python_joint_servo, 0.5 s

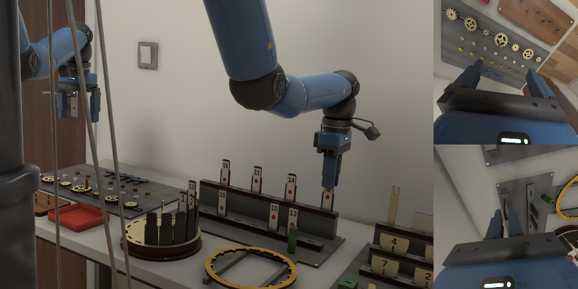R joints 24 22 71 0 -93 -99, 530 -413 145, 0 0 -100, -97 26 0, 16. L joints 9 23 84 0 -107 -9, 565 296 224, 0 0 -100, 0 100 0, 94. Torso joints 845. Base. Camera -555 -462 455, 93 29 -22, 31 -95 6
right.servo_j([0.414, 0.391, 1.237, 0.002, -1.630, -1.720])
right.gripper.move(0.016)
left.servo_j([0.165, 0.405, 1.461, 0.000, -1.866, -0.165])
left.gripper.move(0.094)
torso.move(0.845)
base.move(0.000, 0.000, 0.000)

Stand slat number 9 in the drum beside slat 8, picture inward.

right.servo_j([0.413, 0.391, 1.194, 0.001, -1.582, -1.720])
right.gripper.move(0.000)
